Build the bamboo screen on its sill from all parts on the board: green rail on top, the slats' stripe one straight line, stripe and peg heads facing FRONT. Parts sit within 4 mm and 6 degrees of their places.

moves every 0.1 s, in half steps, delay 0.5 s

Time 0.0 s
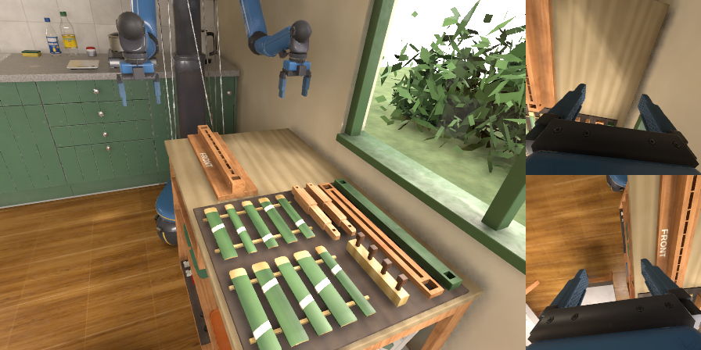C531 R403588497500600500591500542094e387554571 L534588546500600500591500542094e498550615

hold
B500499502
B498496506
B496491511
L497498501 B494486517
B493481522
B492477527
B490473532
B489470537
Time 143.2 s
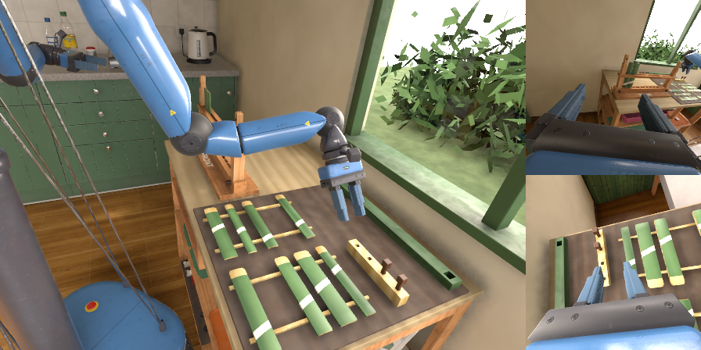C531 R558613386528580447408507462037e463571405 L340576571599514510510500400094e312566492

R512540435521496507500
R508526453516496503500
R505514469511498501500
R501506487504498500500
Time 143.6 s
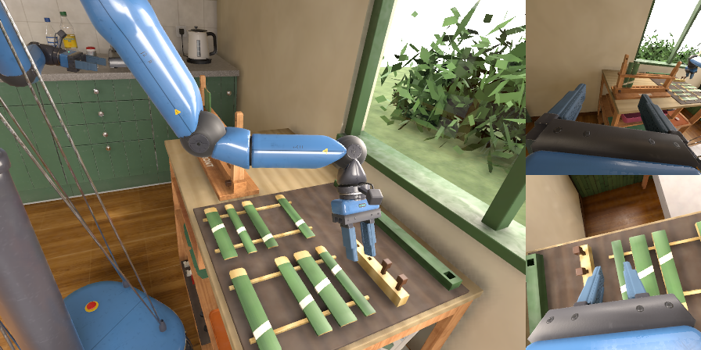C531 R560625367517586452406500465037e470567397 L340576571599514510510500400094e312566492

R501500498
hold
hold
R501512498
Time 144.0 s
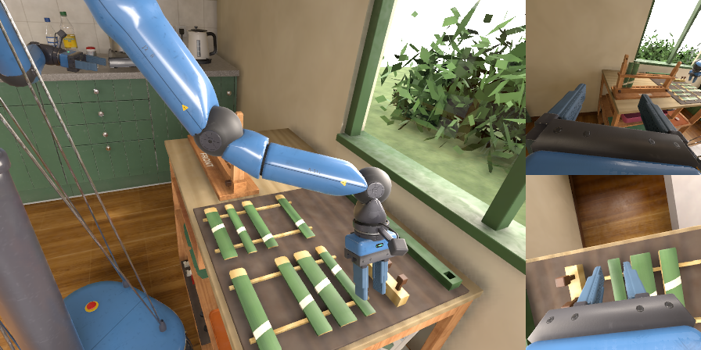C531 R563634353513593466407499463037e479561388 L340576571598514510510500400094e312566492

R501526498
R501536498
R500538500
R502530501
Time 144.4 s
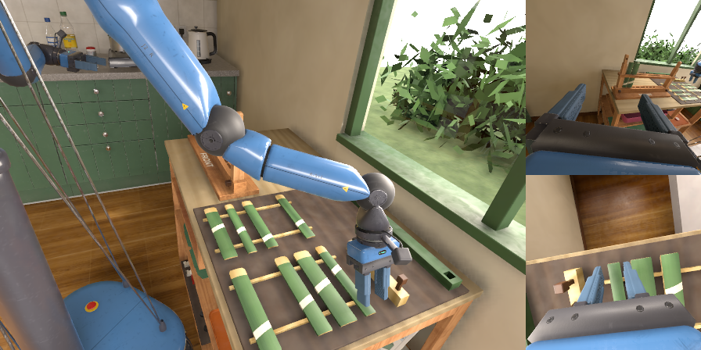C531 R563635351513594468408500462037e480560386 L340576571598514510510500400094e312566492

R499520502
hold
hold
R500500500500500500463
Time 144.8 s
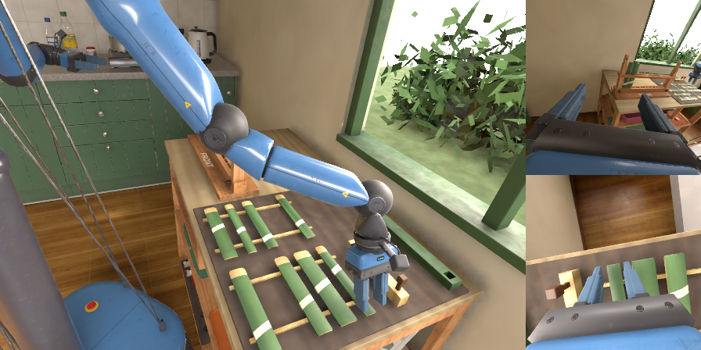C531 R563640351513594468408500462037e482559386 L340576571598514510510500400094e312566492

R500500500
hold
hold
hold
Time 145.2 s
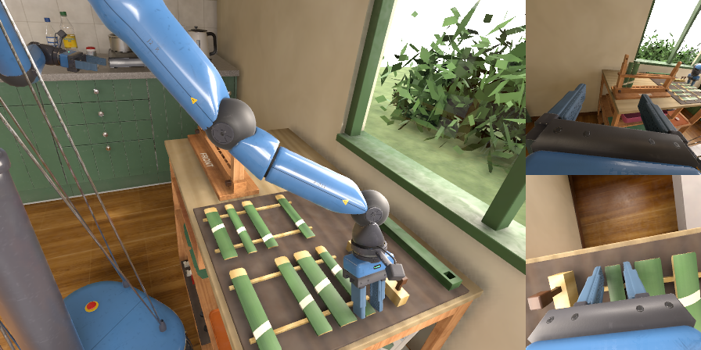C531 R563645351513594468408500462037e485556385 L340576571598514510510500400094e312566492

hold
hold
hold
R500492500
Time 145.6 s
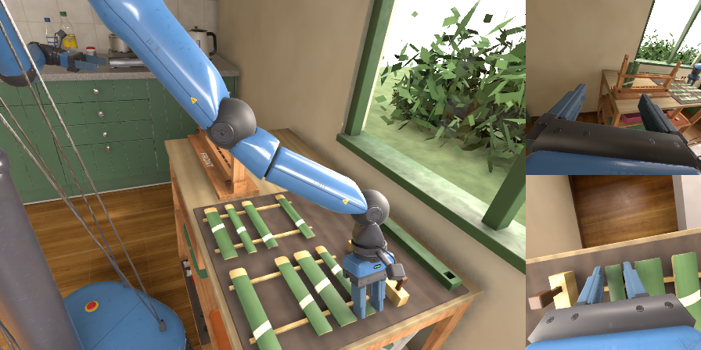C531 R563645351513594468408500462037e485556385 L340576571598514510510500400094e312566492

R500484500
R500472509499500497500
R500460520497500497500
R495450540492500494500
R491444558488498492500
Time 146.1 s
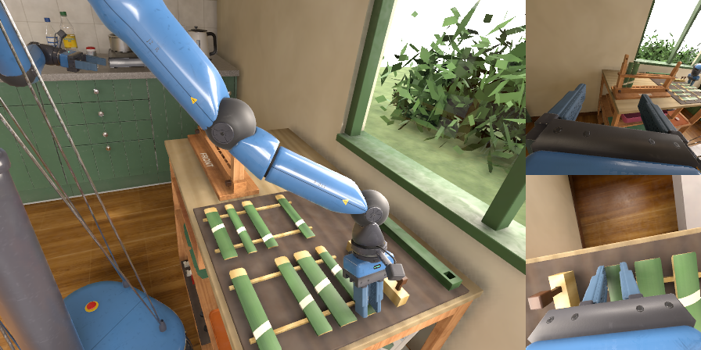C531 R563645351513594468408500462026e485556385 L340576571598514510510500400094e312566492

R485442572487496490500
R483438580487494490500
R482438582487492490500
R484438583487490490500
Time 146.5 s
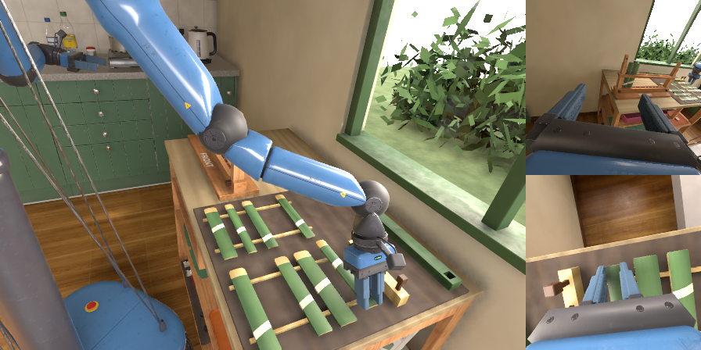C531 R563639353515593467408501462026e480561388 L340576571598514510510500400094e312566492

R482440582488490488500
R481440581488488488500
R480442583487488490500
R479442585488488488500
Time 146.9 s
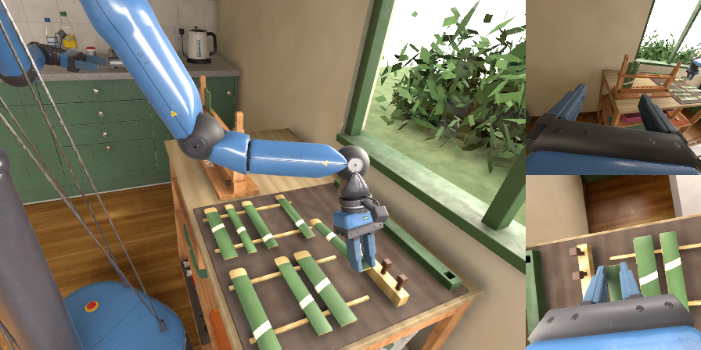C531 R560626368523589459409504459026e468569396 L340576571598514510510500400094e312566492

R475444583489486486500
R473444582488486488500
R473446582488486488500
R473448584491486487500
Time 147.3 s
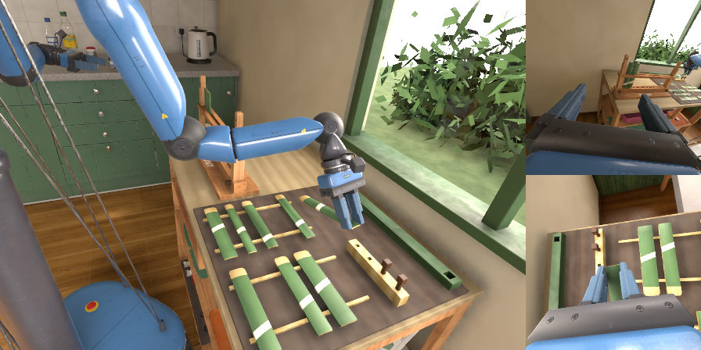C531 R556612386534582453413508451026e458573403 L340576571598514510510500400094e312566492

R470450585491484485500
R470450585490484484500
R465450585490486482500
R463452586490486482500
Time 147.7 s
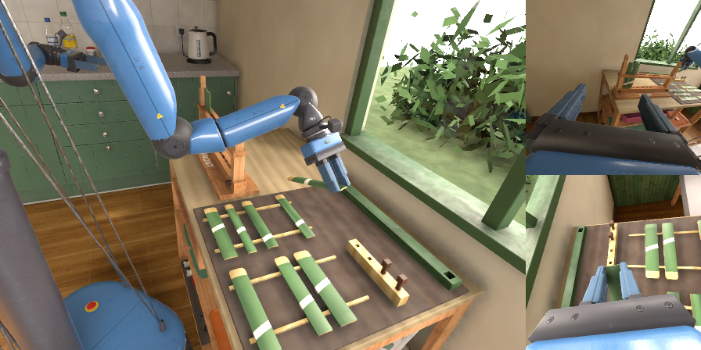C531 R551599405547573450420511441026e451575408 L340576571598514510510500400094e312566492

R463456586493484481500
R461456586493484481500
R457458584494484480500
R454460587494484480500
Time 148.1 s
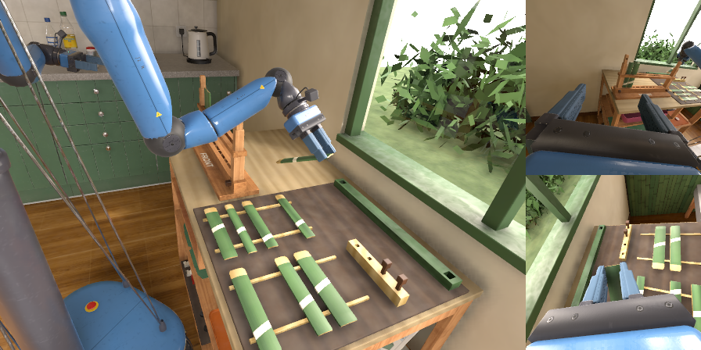C531 R544588424560563451429515431026e445576412 L340576571598514510510500400094e312566492

R452462586495484478500
R450462585495484478500
R447462583496482476500
R445464583496482476500
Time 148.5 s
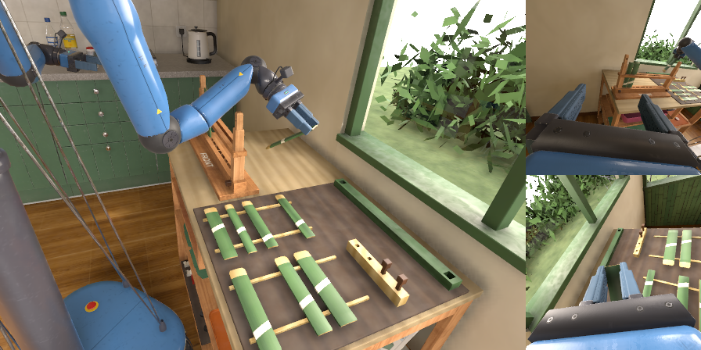C531 R535577444574550455440519422026e441576415 L340576571598514510510500400094e312566492

R441468581496482476500
R438468579498482475500
R435470580498480475500
R433472579498478475500
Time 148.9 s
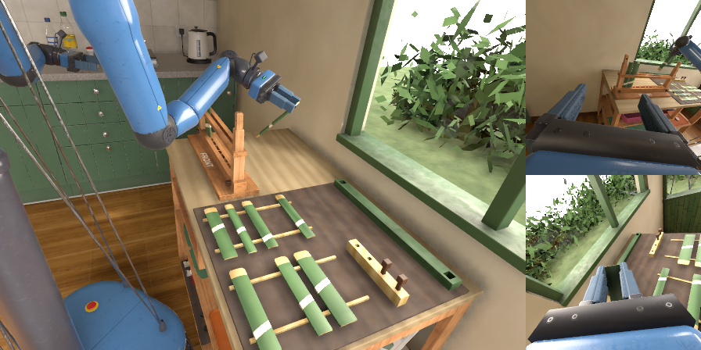C531 R524569463586535463454525415026e437576419 L340576571598514510510500400094e312566492

R429476578498478475500
R426478576496476476500
R423480573496476476500
R421484572496476476500
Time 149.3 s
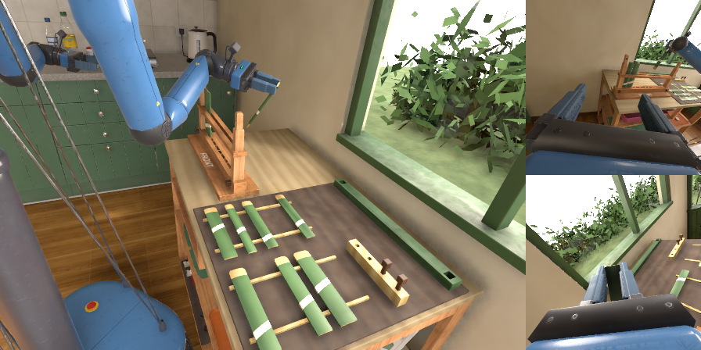C531 R511561482595516475471530409026e433576423 L340576571598514510510500400094e312566492

R421488572493474477500
R419492571489474475500
R418496568487474476500
R420500565486476478500
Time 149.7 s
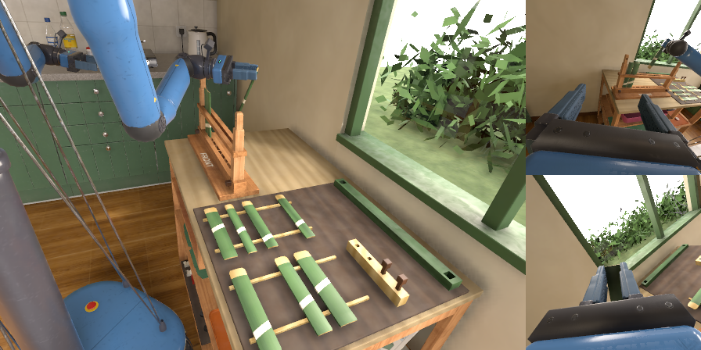C531 R495556499600497492493531405026e428575427 L340576571598514510510500400094e312566492

R428504557484478482500
R438508549483480484500
R458506534488486488500
R476504520493492492500
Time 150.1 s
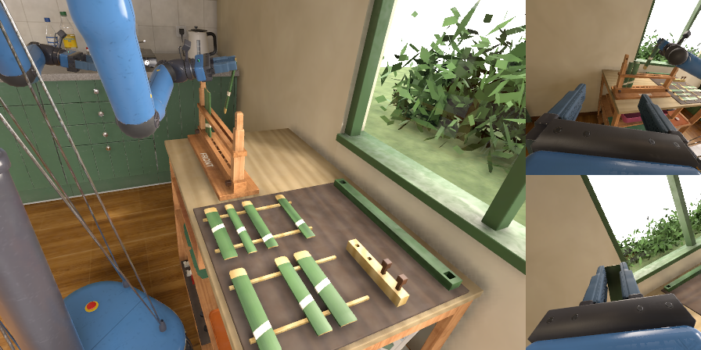C531 R477553516597479512517525405026e424574429 L340576571598514510510500400094e312566492

R490502508
hold
R500500500
hold
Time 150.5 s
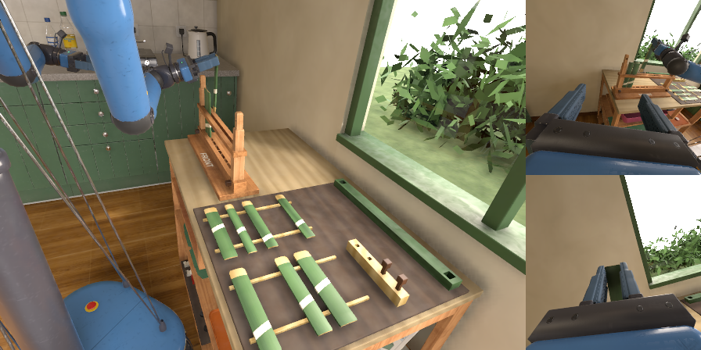C531 R460554529589468531536509407026e420573431 L340576571598514510510500400094e312566492

hold
R501504498
R501510498
R500518500
R500524500
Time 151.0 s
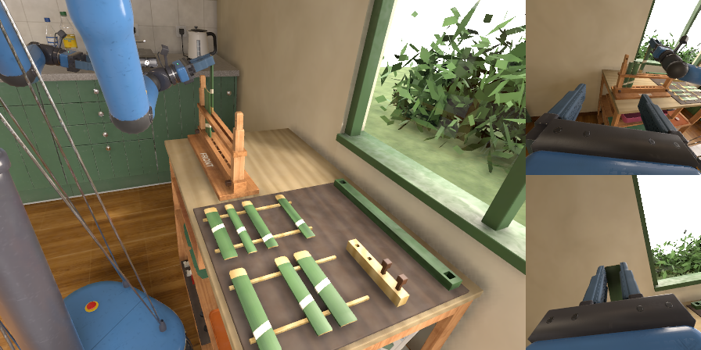C531 R457554532587466535539505408026e420573432 L340576571598514510510500400094e312566492

R499534502
R499546502
R499558502
R498568504
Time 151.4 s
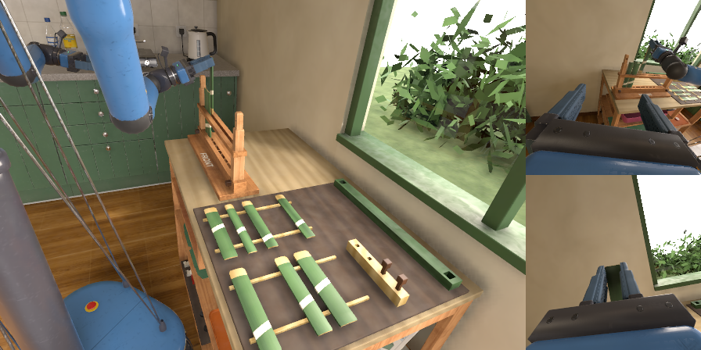C531 R457556531587466535539505408026e420573432 L340576571598514510510500400094e312566492

R498568504
R499564502
R499550502
R499536502
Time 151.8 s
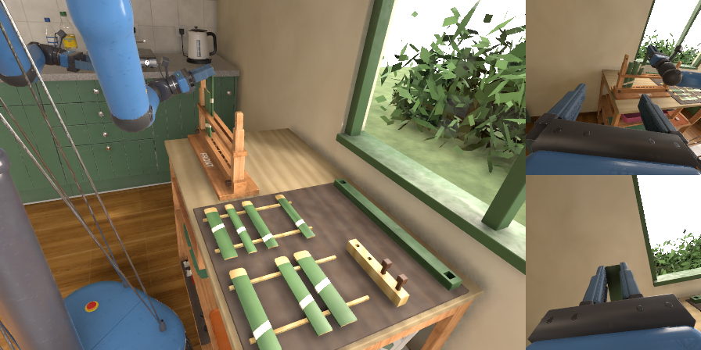C531 R457565532587465535539505408026e419572433 L340576571598514510510500400094e312566492

R499526502
R500524500
R502524501
R502524501
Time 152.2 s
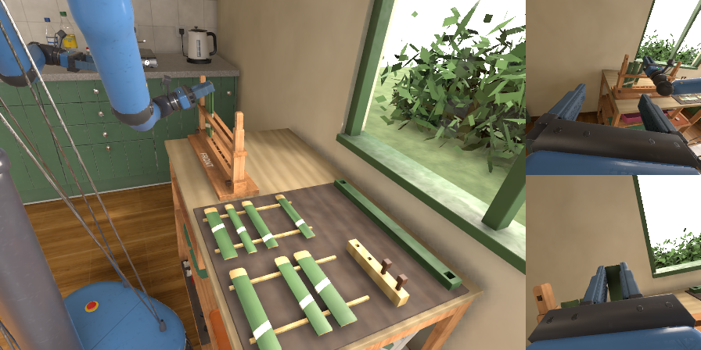C531 R457580532587465535539505408026e418570438 L340576571598514510510500400094e312566492

R500518500
R498514499
hold
hold
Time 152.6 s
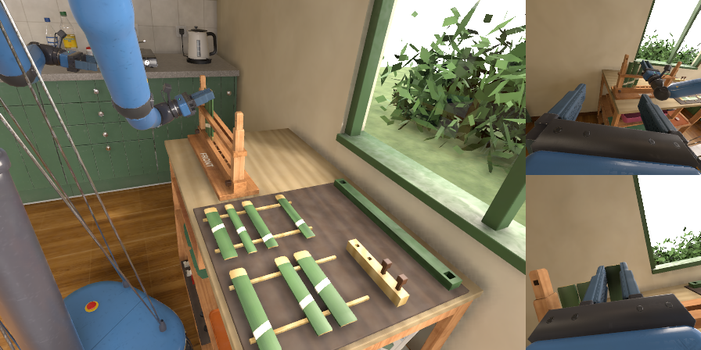C531 R456586533587465535539505408026e418567443 L340576571598514510510500400094e312566492

hold
hold
hold
R502502501
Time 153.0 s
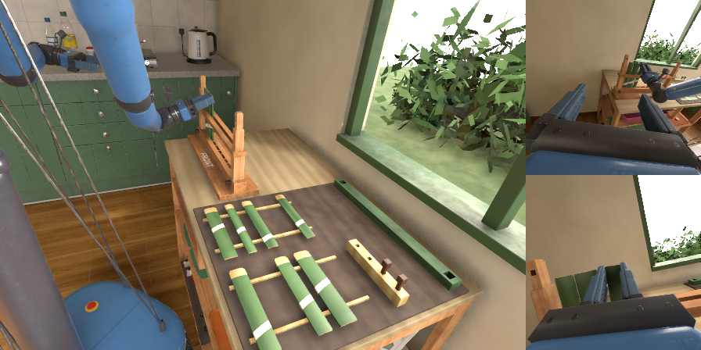C531 R456590533587465535539505408026e417565447 L340576571598514510510500400094e312566492

hold
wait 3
R500502500500500500510
R500502500500500500504
hold
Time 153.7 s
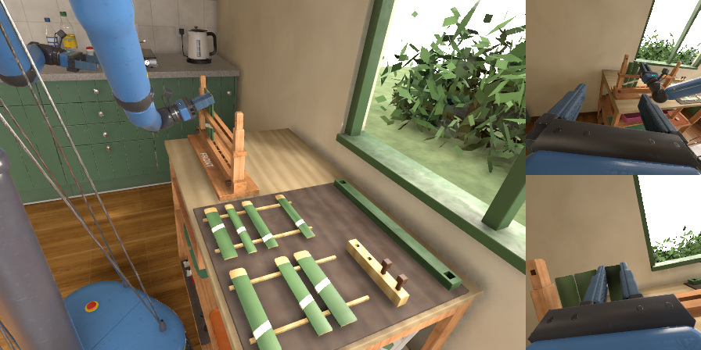C531 R456590533587466535539505408026e417564448 L340576571599514510510500400094e312566492

hold
hold
hold
hold
hold
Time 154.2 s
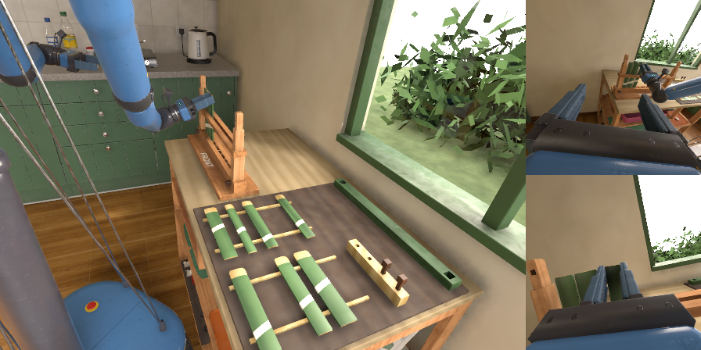C531 R456590533587466535539505408026e417564448 L340576571599514510510500400094e312566492

hold
hold
hold
hold
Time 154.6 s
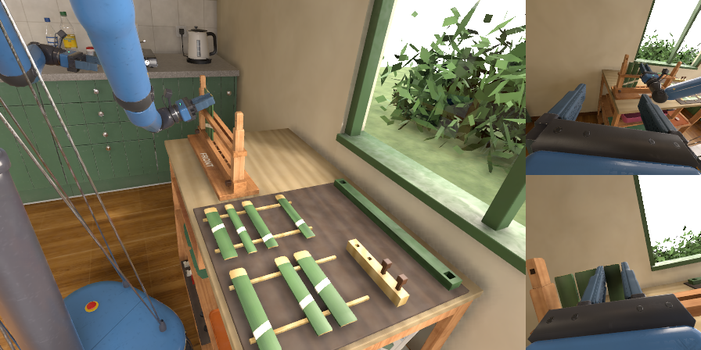C531 R456590533587466535539505408030e417564448 L340576571598514510510500400094e312566492

R501500498
hold
hold
hold
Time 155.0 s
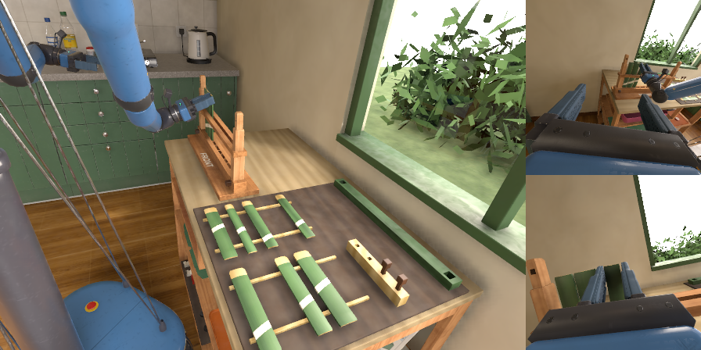C531 R456590533587466535539505408030e417564448 L340576571598514510510500400094e312566492

R495498498
R489498495
R484500486500502500500
R481504474501506503500
R483516455504514506500
R490526436506522507500
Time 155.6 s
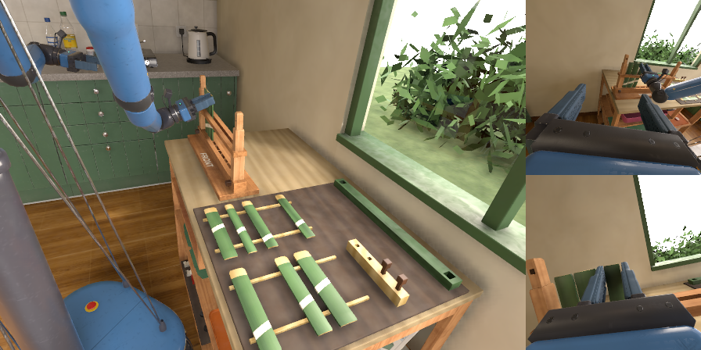C531 R457590533587466535539505408030e417564448 L340576571598514510510500400094e312566492

R497538420506526511500
R502548409509526515500
R508554400510524516500
R511554399512522517500
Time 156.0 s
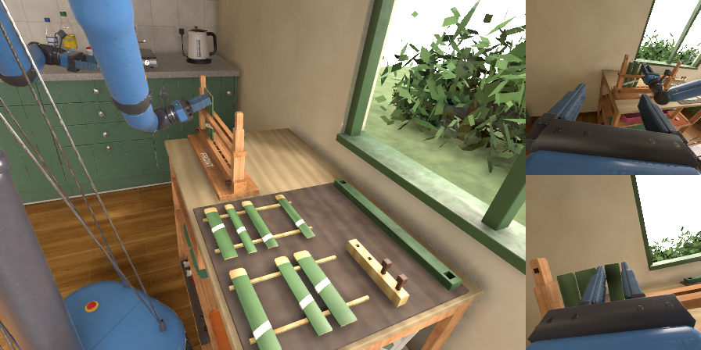C531 R453591530588466533537505407030e415566445 L340576571598514510510500400094e312566492

R516554402513522519500
R523554405512520521500
R530552406512518523500
R535550404511518525500
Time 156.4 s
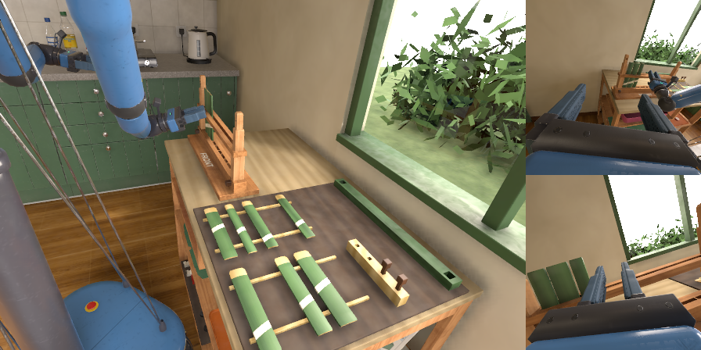C531 R452599513595473515519513403030e414568442 L340576572599514510510500400094e312566492

R539546406510520526500
R542542407510520526500
R541534411507522527500
R537528414506522529500
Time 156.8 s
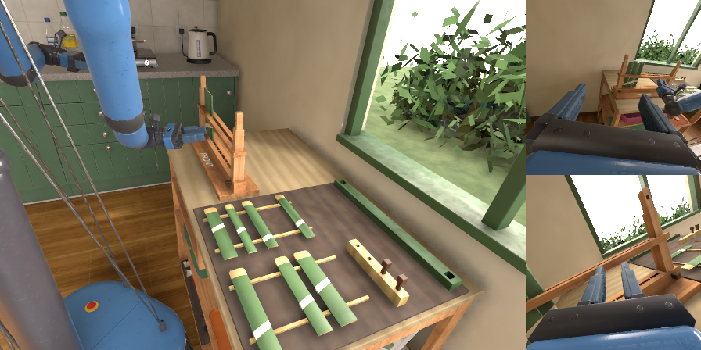C531 R456611491599487498501523403030e416573430 L340576571599514510510500400094e312566492

R535524419505522528500
R531520422505522528500
R526516428505522528500
R524514432502522529500
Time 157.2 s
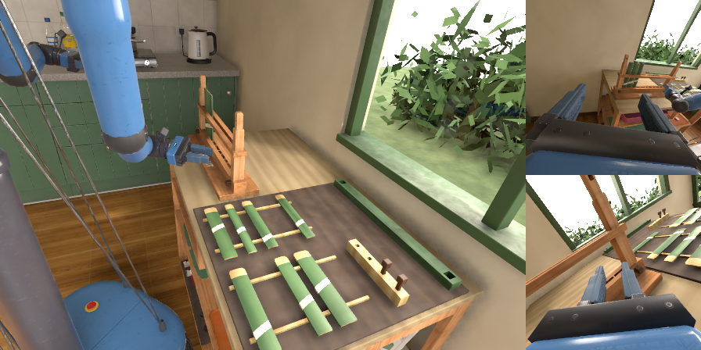C531 R464622470598507483482529406030e422578412 L340576571599514510510500400094e312566492

R521510435500522529500
R517508438500520529500
R514508445502520529500
R511506446501520531500
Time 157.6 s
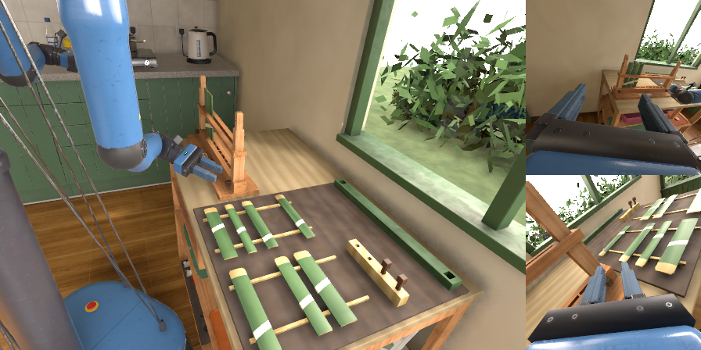C531 R472627452590530468460526412030e426579397 L340576571599514510510500400094e312566492

R508506449501518531500
R506506452504518530500
R507504457506518531500
R506506459506518531517
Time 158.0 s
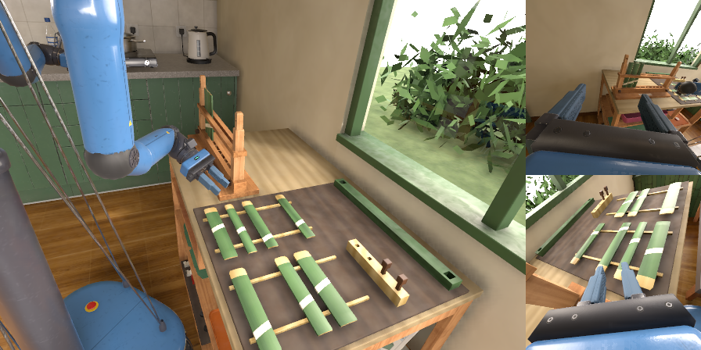C531 R477630437574550455441516421030e424579387 L340576571599514510510500400094e312566492

R505506460508516530500
R506504463510514531500
R505506465512514532500
R507506466513514530500
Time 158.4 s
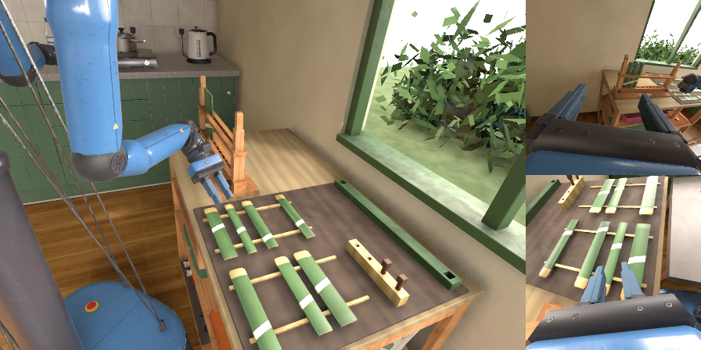C531 R479632425552566447428501431030e420578384 L340576571599514510510500400094e312566492

R509506467515512529500
R510504467519512526500
R510504467521512525500
R510504467525510522500
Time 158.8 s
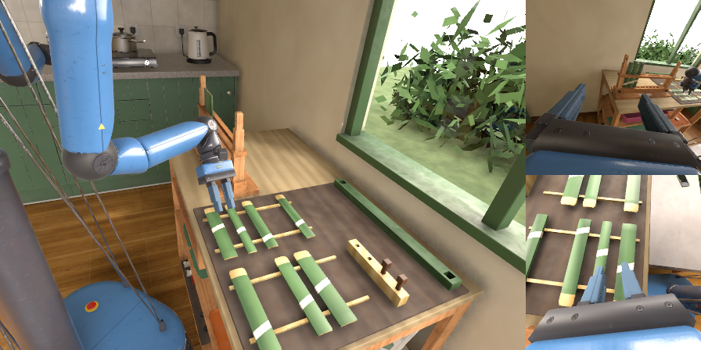C531 R480633416527580446421486440033e415578385 L340576571599514510510500400094e312566492

R510504467528510520500
R511504466529512518500
R510504463531512514500
R510502463531512510500
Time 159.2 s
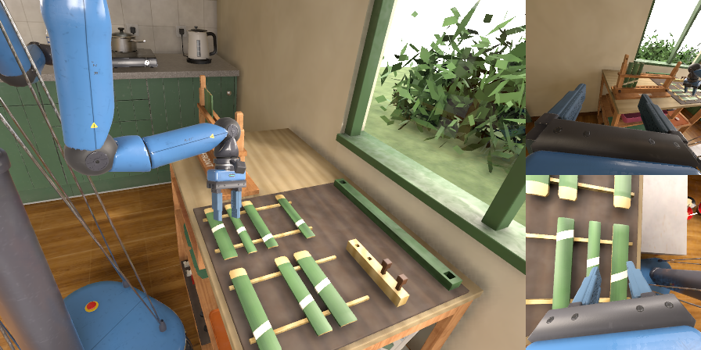C531 R482634409503590456420475445047e414578391 L340576571598514510510500400094e312566492

R508500464532512506500
R505500465531514503500
R503500469531516499500
R502498472530516496500
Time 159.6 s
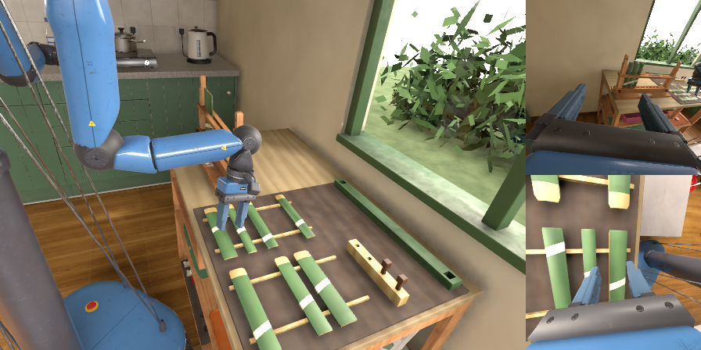C531 R484635401485596477419474447047e416579396 L340576571599514510510500400094e312566492

R497498477527516495500
R496498480523516493500
R497498488516514494500
R498500495508508497500
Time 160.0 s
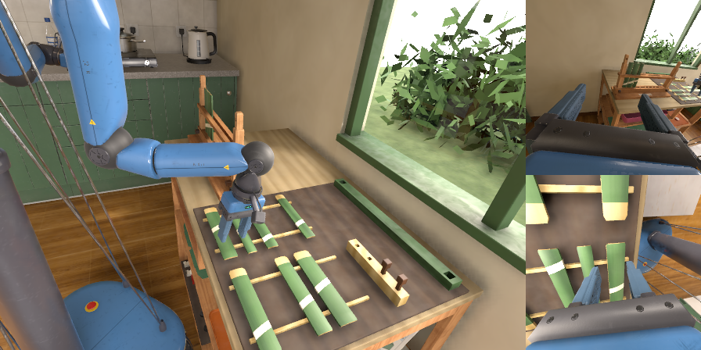C531 R486636393478598504416483449047e419579399 L340576571598514510510500400094e312566492

R498500499503504499500
hold
R501500498500500500500
hold
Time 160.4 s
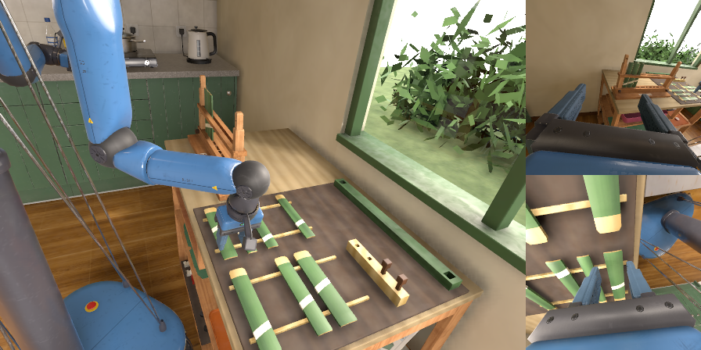C531 R486635388484595527409497458047e421579401 L340576571598514510510500400094e312566492

R500502500
R500512500
R500524500
R500534500
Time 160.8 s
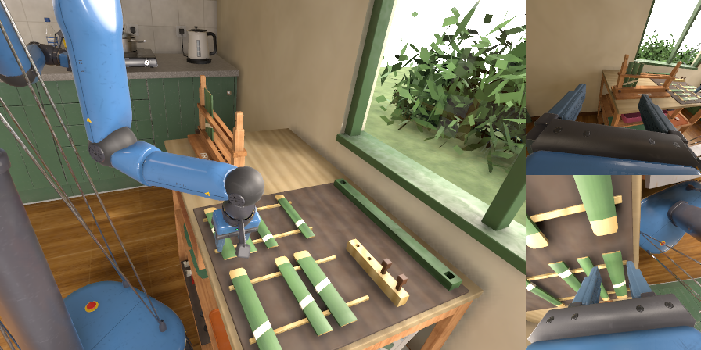C531 R486635387487594531407500462047e420579401 L340576571598514510510500400094e312566492

R500540500
R500532500
R498518499
R498508499
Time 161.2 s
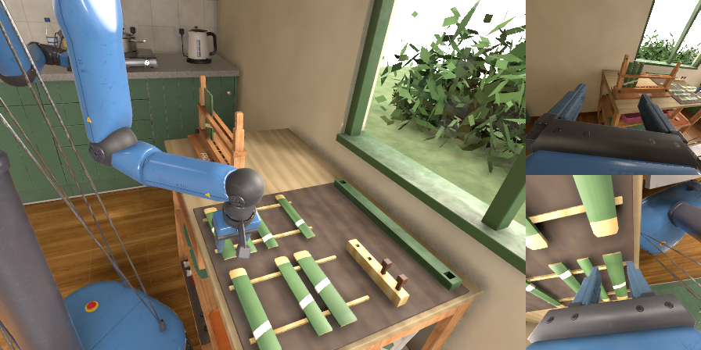C531 R486637387487594532408500462047e420579401 L340576571598514510510500400094e312566492

hold
hold
R500498500500500500460
R500500500500500500460
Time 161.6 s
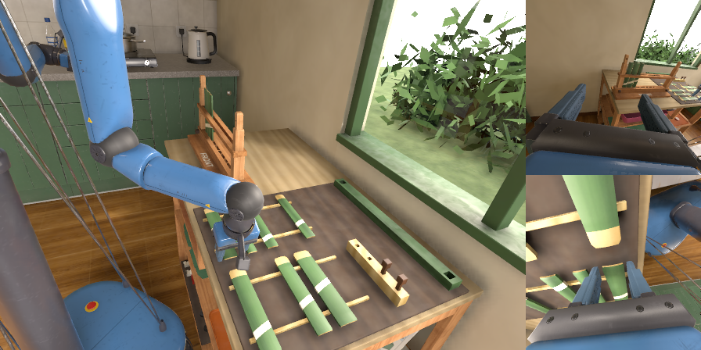C531 R486644387487594532408500462047e421579401 L340576571598514510510500400094e312566492

R501500498500500500460
R501500498500500500460
R500498500500500500490
R500498500500500500490
R500500500500500500490
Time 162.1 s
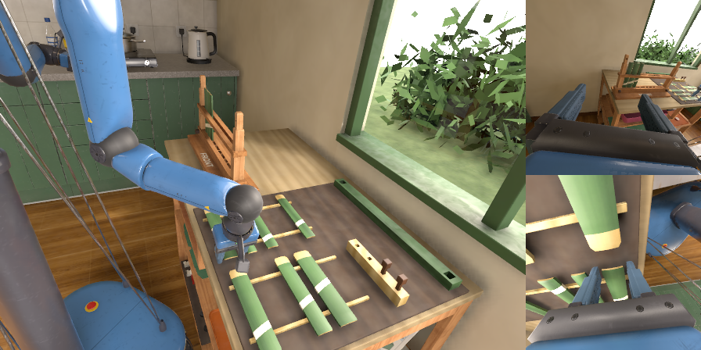C531 R486645387487594532408500462047e421579401 L340576571598514510510500400094e312566492

hold
hold
hold
hold
hold
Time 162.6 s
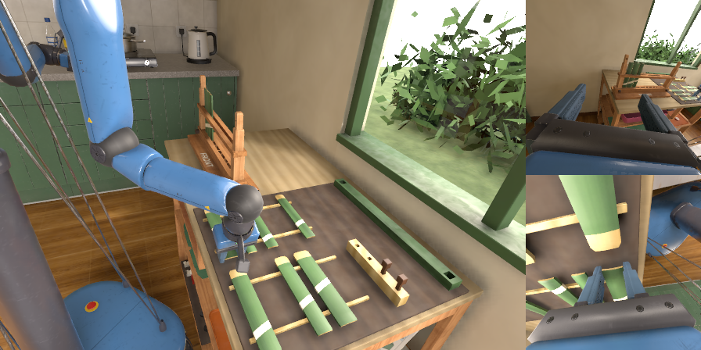C531 R486645387487594531408500462036e421579401 L340576571598514510510500400094e312566492

R500492500
R502484501
R507470503498498499500
R515456507493496497500
R526444514488494492500
R536438523483492488500
R544438529480488482500
R544440533480484477500
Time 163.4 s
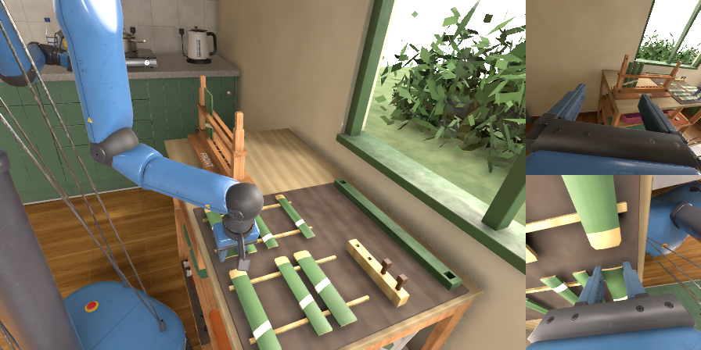C531 R486644387487594531407500462036e421579401 L340576571598514510510500400094e312566492

R543440535480484476500
R539444535483484475500
R536446536485484475500
R533446539485482475500
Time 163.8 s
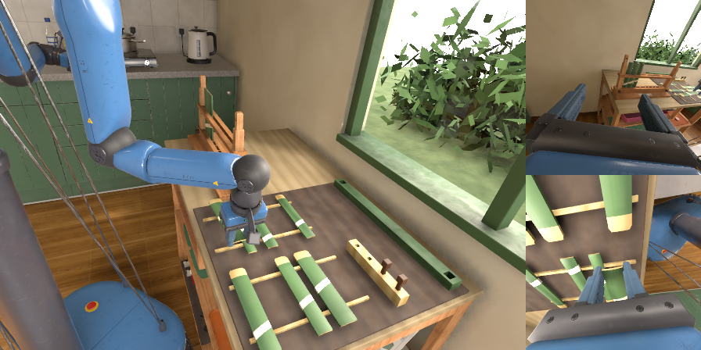C531 R492632390492597522409502458036e420579400 L340576571598514510510500400094e312566492

R532444541484482473500
R529444542486482474500
R526444545486482474500
R525444547486482472500
